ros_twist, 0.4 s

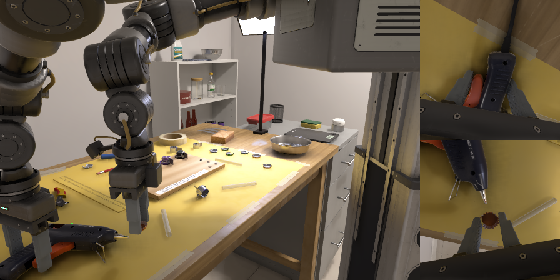R 418 77 54, 0 0 -100, -15 -99 0, 29. L 594 133 19, 0 0 -100, 91 -41 0, 56. Base. Camera 291 580 357, -1 -96 -28, -100 1 0

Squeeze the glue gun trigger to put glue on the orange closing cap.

right_twist: {linear: {x: -0.002, y: -0.001, z: -0.040}, angular: {x: 0.00, y: -0.01, z: -0.01}}
right_gripper: {position: 0.027}
left_twist: {linear: {x: 0.000, y: 0.000, z: 0.000}, angular: {x: 0.00, y: 0.00, z: 0.00}}
left_gripper: {position: 0.054}
cmd_vel: {linear: {x: 0.000, y: 0.000}, angular: {z: 0.000}}
